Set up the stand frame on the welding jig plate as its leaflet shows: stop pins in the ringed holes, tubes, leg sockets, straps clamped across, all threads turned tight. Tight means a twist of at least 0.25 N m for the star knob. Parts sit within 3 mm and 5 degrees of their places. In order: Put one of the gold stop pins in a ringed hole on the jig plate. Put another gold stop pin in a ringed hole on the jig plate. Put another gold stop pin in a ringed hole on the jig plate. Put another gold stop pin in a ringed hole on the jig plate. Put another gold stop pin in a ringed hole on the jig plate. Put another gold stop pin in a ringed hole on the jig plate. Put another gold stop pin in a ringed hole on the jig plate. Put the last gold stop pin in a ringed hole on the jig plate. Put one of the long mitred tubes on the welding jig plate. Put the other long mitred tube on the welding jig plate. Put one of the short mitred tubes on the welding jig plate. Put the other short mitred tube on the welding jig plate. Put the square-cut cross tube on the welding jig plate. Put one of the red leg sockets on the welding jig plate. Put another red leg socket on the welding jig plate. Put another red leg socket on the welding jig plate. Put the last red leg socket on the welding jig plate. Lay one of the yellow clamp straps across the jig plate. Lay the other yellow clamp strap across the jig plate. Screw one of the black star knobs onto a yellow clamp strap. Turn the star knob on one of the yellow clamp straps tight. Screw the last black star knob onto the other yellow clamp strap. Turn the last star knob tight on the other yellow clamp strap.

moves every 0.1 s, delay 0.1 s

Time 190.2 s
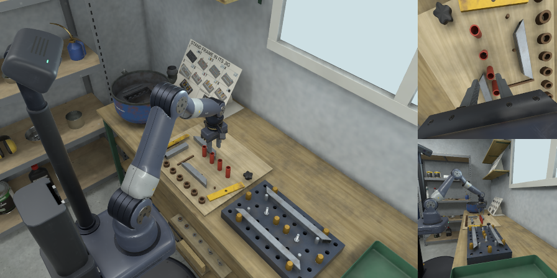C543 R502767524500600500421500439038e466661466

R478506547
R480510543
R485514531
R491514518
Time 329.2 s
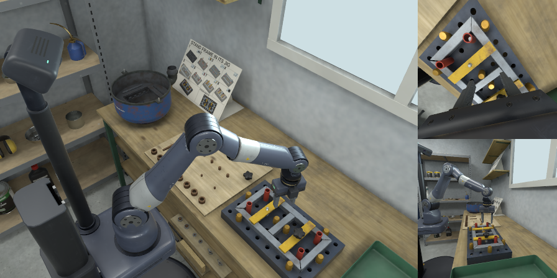C543 R566757440500600500591500541058e493658426

R486499529501466500500
R486499528500467500500
R486499530500467500500
R486500529500467500500
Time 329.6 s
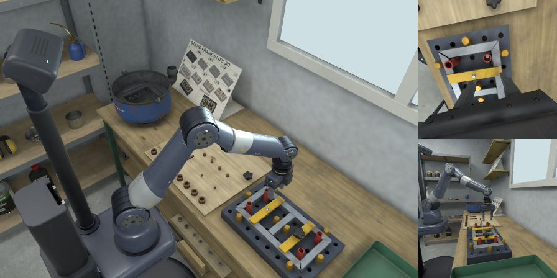C543 R560757454500600500559500581058e490657431

R486500528500467500500
R486500529500466500500
R486501529500466500500
R486502529500466501500
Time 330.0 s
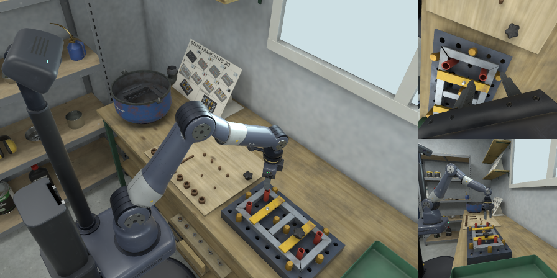C543 R554757467501600500512500599058e487657437

R486504529500466501500
R486506529501467500500
R484510532501467500500
R483515534500469500500
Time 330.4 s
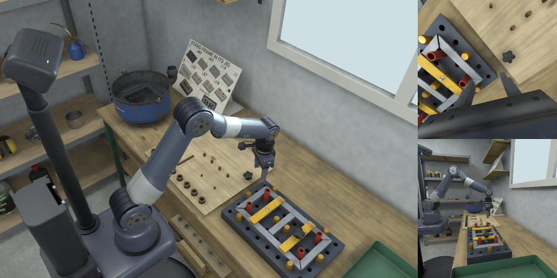C543 R548760480500600500462500593058e486659444

R484525533500477500500
R486534528501487500500
R491534518501494500500
R496525507
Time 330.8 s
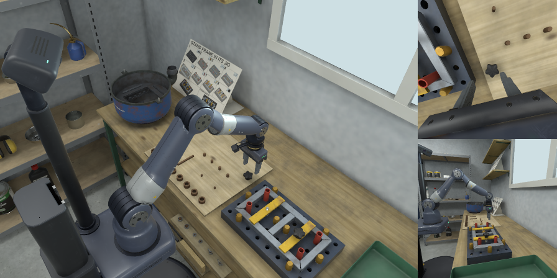C543 R542772493500600500436500577058e488665453

R499512501
hold
hold
R499499499
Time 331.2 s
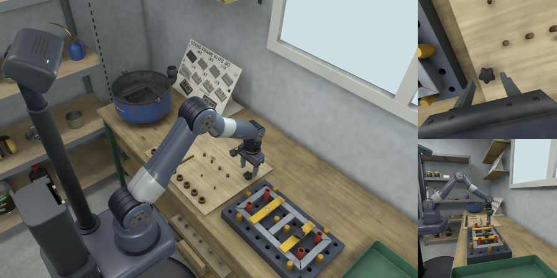C543 R541777494500600501436499577058e489667454

hold
hold
hold
R500499498
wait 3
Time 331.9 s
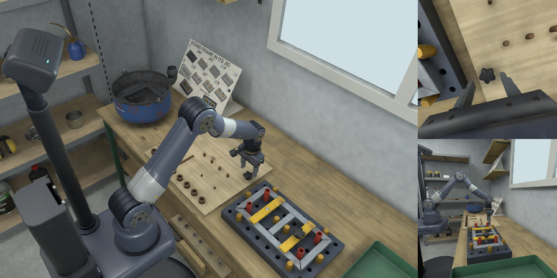C543 R542777494500600501436499577058e489667453

R500510499
R500520498
R500521498
R500515499
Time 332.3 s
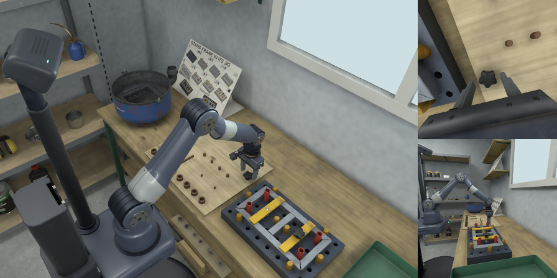C543 R542784494500600501436499577058e491670455

R499508499
hold
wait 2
R500499499500500500460
R500499499500500500460
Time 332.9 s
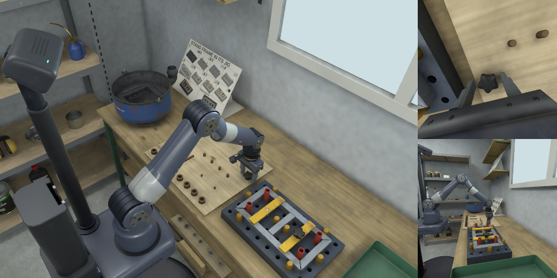C543 R542786494500600501436499577058e492671456

R500499499500500500460
R500499499500500500460
R499499499500500500460
hold
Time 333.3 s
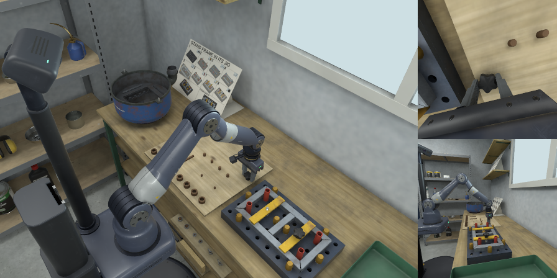C543 R542786494500600500436500577037e492671456

hold
hold
R500487499
R500473498
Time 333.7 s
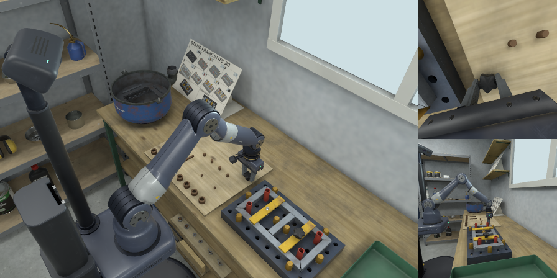C543 R542784494500600500436500577037e491670455

R501460493500499500500
R503455486500497500500
R505460477500493500500
R507468471500488500500
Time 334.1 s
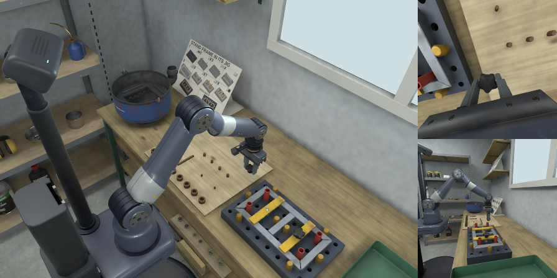C543 R543767488500600501432500573037e486661448

R507478470500485500500
R507487471499483500500
R507492471499482500500
R507495471500482500500
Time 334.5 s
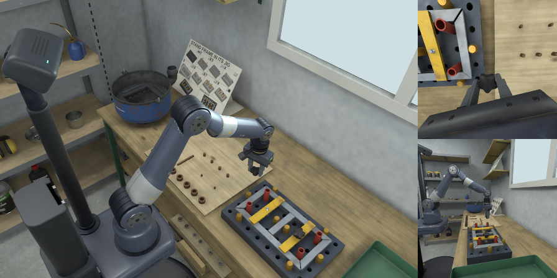C543 R547760474500600500414500551037e484656440

R506496471500482500500
R506498471500482500500
R507499472500483500500
R507499472500483499500
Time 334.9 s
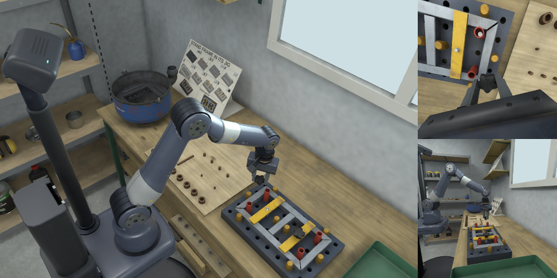C543 R549759463500600501404499529037e485654434

R507500471499482499500
R506501471499482500500
R507502469500483500500
R507505468500485500500
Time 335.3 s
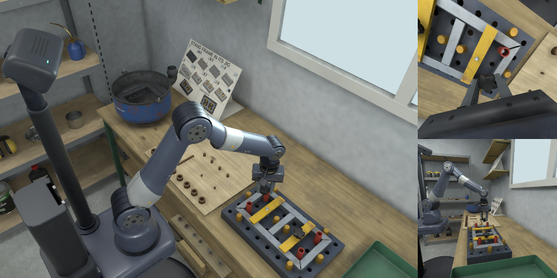C543 R553760448500600501400500500037e486654429

R506509473500490500500
R504513481500495500500
R502508491
R500503497
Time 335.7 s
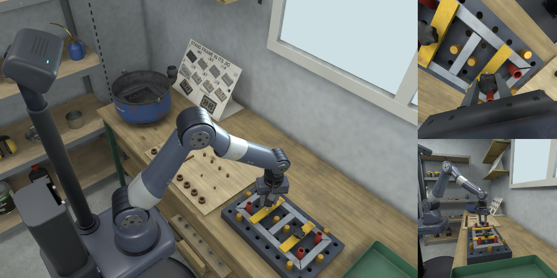C543 R554764441500600501400500493037e489655425

hold
hold
hold
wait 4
R499504500500501500500
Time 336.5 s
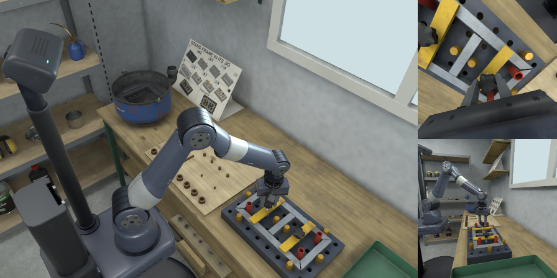C543 R554764441500600500400500493037e489655425

R499508500
R499509499500501500500
R500507499
hold
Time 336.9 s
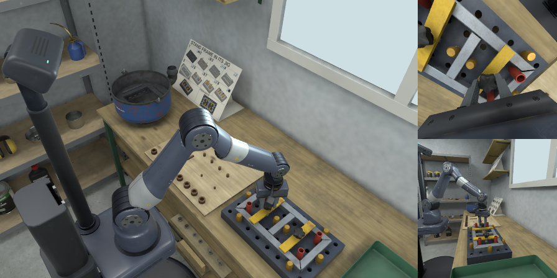C543 R555768442500600501400500494037e491657426

R499501499
hold
hold
R499501499500523500500
R499501499500547500500
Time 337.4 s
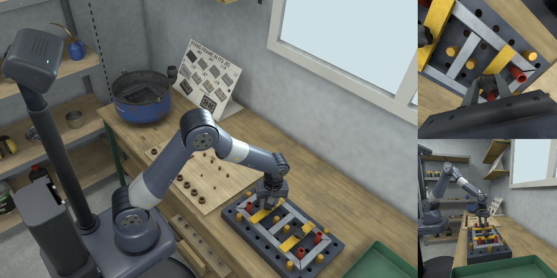C543 R555768442500600500400500507037e491657426

R499501499500556500500
R499501500500556500500
R499501500500557500500
R499501500500557500500
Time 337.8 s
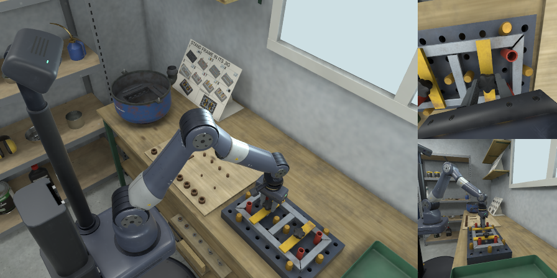C543 R554768442500600500439500579037e491657426

R499501500500557500500
R499501500500557500500
R499500500500557500500
R499500500500557500500
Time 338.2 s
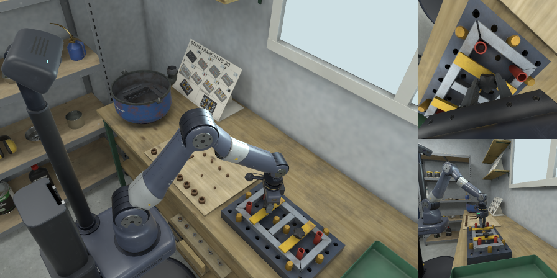C543 R554768442500600500520500598037e491657426

R499500500500556500500
R499500500500555500500
R499500500500556500500
R500500499500556500500
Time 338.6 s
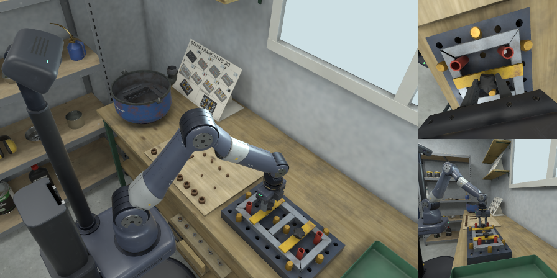C543 R554768442500600500592500540037e491657426

R500500499500556500500
R500500499500556500500
R500500499500556500500
R500500499500556500500
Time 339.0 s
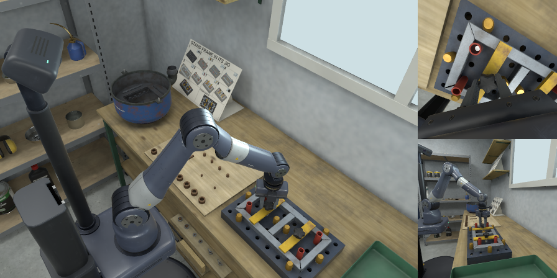C543 R555768442500600500595500469037e491657426

R500500499500557500500
R499500499500552500500
R499499499500532500500
R499499499500511500500
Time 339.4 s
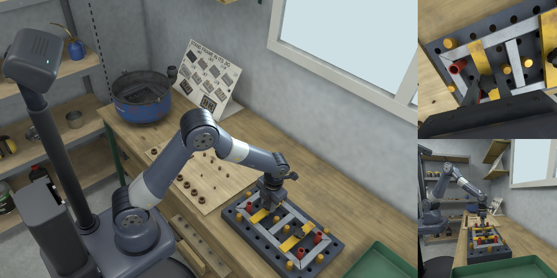C543 R555768442500600500552500415037e491657426

hold
hold
R499500499500500500514
hold
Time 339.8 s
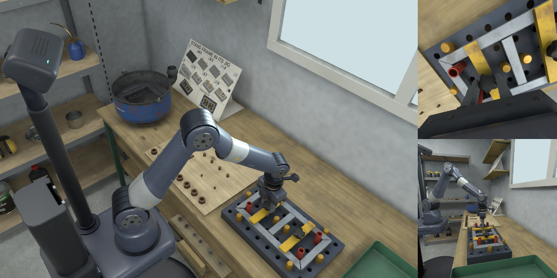C543 R555768442500600500550500414042e491657426

hold
R500499500
R500499500500495500500
R499499500500475500500
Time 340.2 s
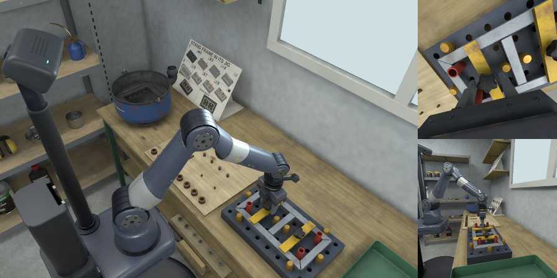C543 R555768442500600500553500415051e491657426

R499499500500455500500
R499499500501446500500
R499500500501443500500
R499500500500442500500
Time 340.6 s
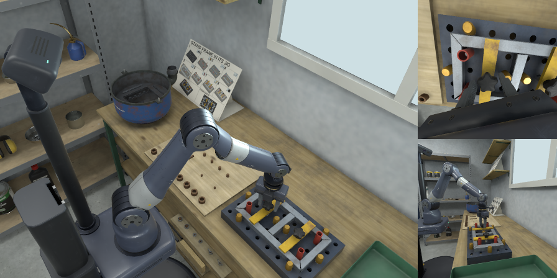C543 R554768442500600501597500475051e491657426

R499499500500443499500
R499499499500443500500
R499499499500443500500
R500500499500443500500
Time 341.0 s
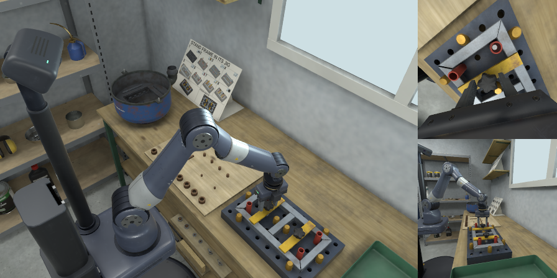C543 R554768442500600500581500558051e491657426

R500500499500443500500
R499499499500443500500
R499499500500443500500
R500499500500443500500
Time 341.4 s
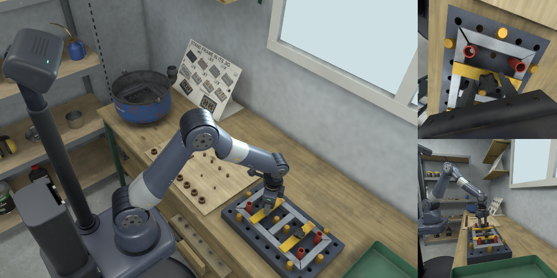C543 R554768442500600500498500600051e491657426

R500500500500443500500
R499500499500442500500
R499500499500442500500
R500499500500443500500
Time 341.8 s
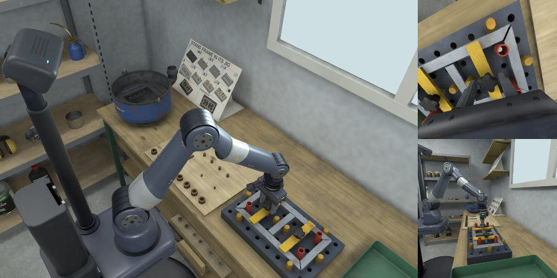C543 R554768442500600500422500562051e491657426

R500499500500443500500
R499499500500443500500
R499500499500442500500
R500500500500443499500
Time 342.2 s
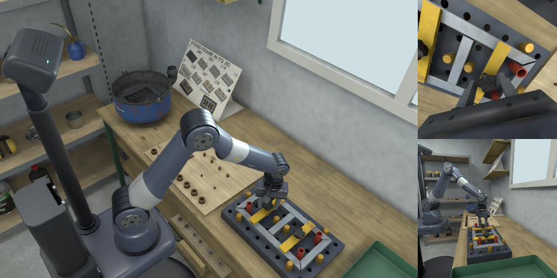C543 R554768442500600500400500492051e491657426

R500499500500442499500
R499499500500442500500
R499499499500443500500
R499500499500443500500
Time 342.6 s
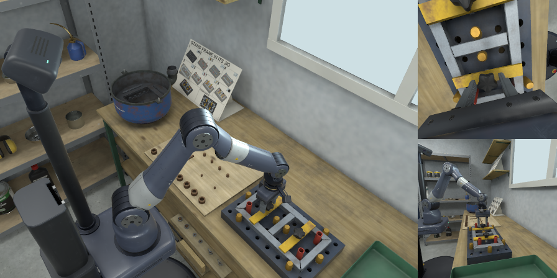C543 R554768442500600500443500418051e491657426

R499500500500447500500
R499499500500467500500
R500499500500489500460
R500499499500498500460
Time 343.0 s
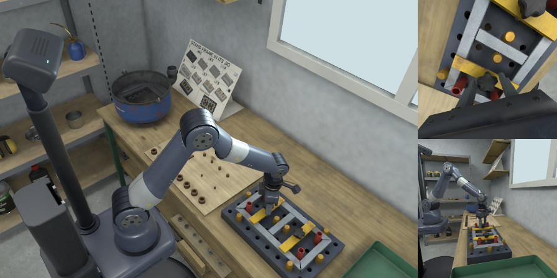C543 R554768442500600500491500400048e491657426

R500500500500500500460
R499500500500501500460
R499500500500505499500
R499500499500524500500
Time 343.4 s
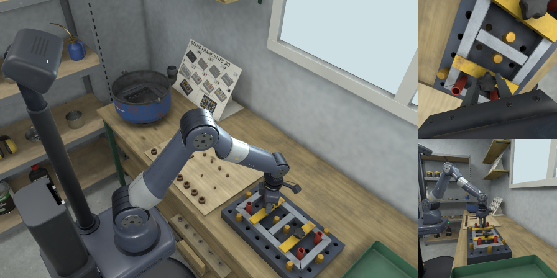C543 R554768442500600500488500401037e491657426

R499500499500546500500
R499500499500556500500
R499500500500558500500
R499500499500557500500
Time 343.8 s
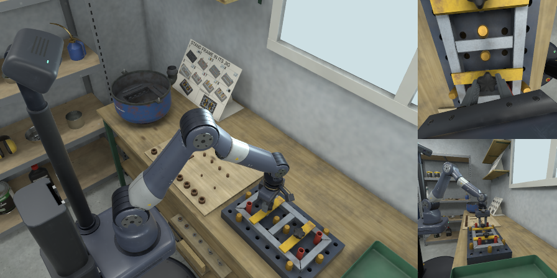C543 R554768442500600500423500437037e491657426

R500500499500558500500
R499500499500557500500
R499500499500558500500
R499500499500557500500
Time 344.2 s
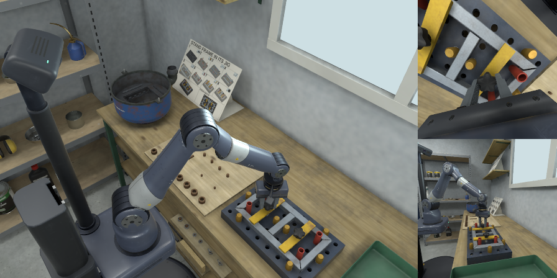C543 R555768442500600500402500519037e491657426

R499500499500557500500
R499500499500557500500
R499500499500558500500
R499500499500559500500
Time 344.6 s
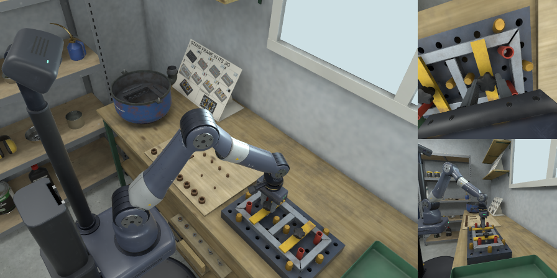C543 R555768442500600500452500588037e491657426

R499500499500557500500
R499500499500558500500
R499500499500557500500
R499500499500558500500
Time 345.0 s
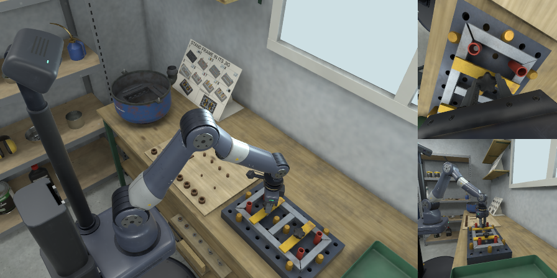C543 R555768442500600500547500588037e491657426

R499500499500557500500
R499500499500556500500
R499500499500557500500
R499500499500558500500
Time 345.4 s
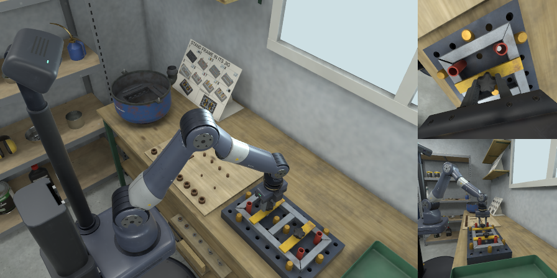C543 R555769442500600500594500533037e491657426

R499500499500558500500
R499500499500558500500
R499500500500558500500
R499500500500558500500
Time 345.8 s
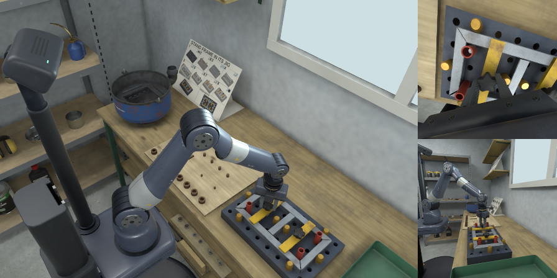C543 R555769442500600500586500449037e491657426

R499500500500554500500
R499499500500534500500
hold
R499499499500502500500
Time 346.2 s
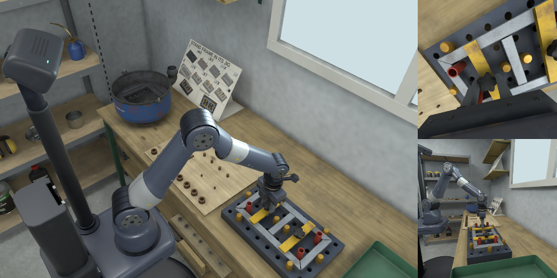C543 R554769442500600500549500413037e491657426

hold
hold
R499499500500500500514
hold
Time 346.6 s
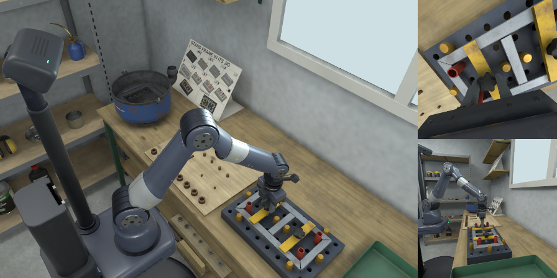C543 R554769442500600500549500413042e491657426

hold
hold
R500500499500496500500
R500500499500476500500
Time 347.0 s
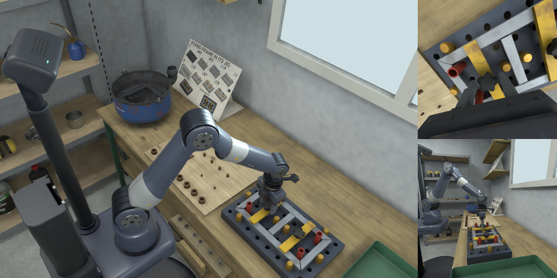C543 R554769442500600500551500414051e491657426

R499500499500454500500
R499499500500445500500
R500499500500443500500
R500499500500443500500
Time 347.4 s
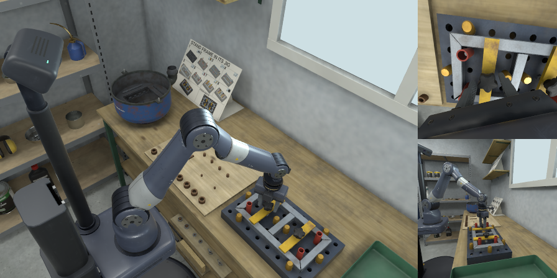C543 R554769442500600500597500474051e491657426

R499500499500444500500
R499500499500443500500
R500499499500442500500
R500499500500443500500
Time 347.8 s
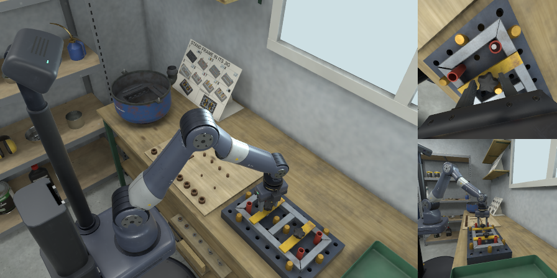C543 R554769442500600500582500557051e491657426

R499499500500443500500
R499500500500442500500
R500500500500443500500
R500499500500443500500
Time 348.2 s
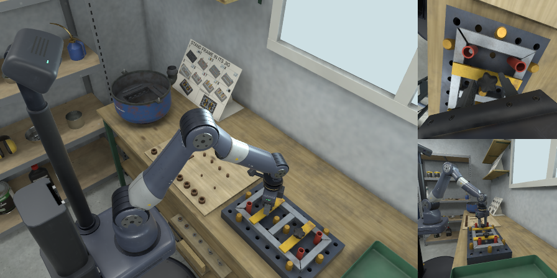C543 R555769442500600500510500599051e491657426

R499499499500443500500
R499499499500443500500
R500500500500443500500
R500500500500443500500
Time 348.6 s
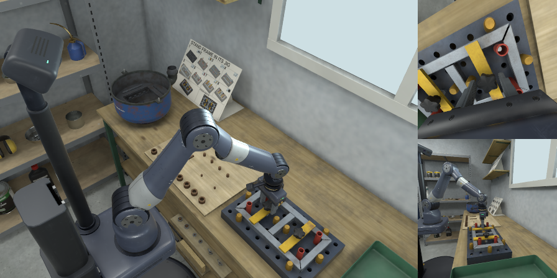C543 R555769442500600501430500572051e491657426

R499499500499443500500
R499499500500443500500
R499499500500443500500
R500500499500443500500
